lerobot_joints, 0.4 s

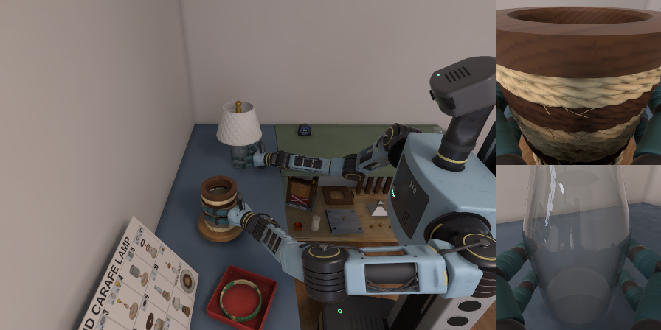R joints 14 32 1 68 -10 -6 131, 656 -524 792, 95 -27 -15, -28 -96 0, 80, tips 18 -48 131, 19 48 131, -19 47 131, -19 -49 131. L joints 84 10 -118 74 -33 -32 -137, 654 -104 860, 77 -61 -16, -62 -78 0, 112, tips 18 67 129, 19 -69 129, -19 -66 130, -19 65 131. Torso joints 600. Base. Camera 447 636 1559, 12 -81 -57, -99 -14 -1
{"right_j1.pos": 13.9, "right_j2.pos": 32.2, "right_j3.pos": 1.4, "right_j4.pos": 68.4, "right_j5.pos": -9.7, "right_j6.pos": -5.6, "right_j7.pos": 131.0, "right_grip.pos": 71, "right_thumb_x.pos": 18.2, "right_thumb_y.pos": -48.3, "right_thumb_z.pos": 131.3, "right_index_x.pos": 18.6, "right_index_y.pos": 47.6, "right_index_z.pos": 131.1, "right_middle_x.pos": -18.6, "right_middle_y.pos": 47.3, "right_middle_z.pos": 130.9, "right_ring_x.pos": -18.6, "right_ring_y.pos": -48.5, "right_ring_z.pos": 131.3, "left_j1.pos": 83.5, "left_j2.pos": 10.1, "left_j3.pos": -117.7, "left_j4.pos": 73.5, "left_j5.pos": -32.7, "left_j6.pos": -31.8, "left_j7.pos": -136.7, "left_grip.pos": 100, "left_thumb_x.pos": 18.0, "left_thumb_y.pos": 67.4, "left_thumb_z.pos": 129.5, "left_index_x.pos": 18.6, "left_index_y.pos": -68.5, "left_index_z.pos": 128.9, "left_middle_x.pos": -18.6, "left_middle_y.pos": -66.5, "left_middle_z.pos": 130.0, "left_ring_x.pos": -18.6, "left_ring_y.pos": 65.3, "left_ring_z.pos": 130.5, "t1.pos": 600.2, "forward.pos": 0.0, "left.pos": 0.0, "turn_left.pos": 0.0}

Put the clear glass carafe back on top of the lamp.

{"right_j1.pos": 13.9, "right_j2.pos": 32.2, "right_j3.pos": 1.4, "right_j4.pos": 68.4, "right_j5.pos": -9.7, "right_j6.pos": -5.6, "right_j7.pos": 131.0, "right_grip.pos": 56, "right_thumb_x.pos": 18.2, "right_thumb_y.pos": -23.3, "right_thumb_z.pos": 129.3, "right_index_x.pos": 18.6, "right_index_y.pos": 11.6, "right_index_z.pos": 126.1, "right_middle_x.pos": -18.6, "right_middle_y.pos": 10.3, "right_middle_z.pos": 125.9, "right_ring_x.pos": -18.6, "right_ring_y.pos": -12.5, "right_ring_z.pos": 127.3, "left_j1.pos": 77.7, "left_j2.pos": 8.2, "left_j3.pos": -117.1, "left_j4.pos": 67.6, "left_j5.pos": -40.1, "left_j6.pos": -31.7, "left_j7.pos": -132.5, "left_grip.pos": 94, "left_thumb_x.pos": 18.0, "left_thumb_y.pos": 45.4, "left_thumb_z.pos": 135.4, "left_index_x.pos": 19.6, "left_index_y.pos": -32.4, "left_index_z.pos": 135.9, "left_middle_x.pos": -17.6, "left_middle_y.pos": -30.4, "left_middle_z.pos": 136.0, "left_ring_x.pos": -17.6, "left_ring_y.pos": 31.4, "left_ring_z.pos": 135.5, "t1.pos": 600.3, "forward.pos": 0.1, "left.pos": -0.1, "turn_left.pos": 0.0}
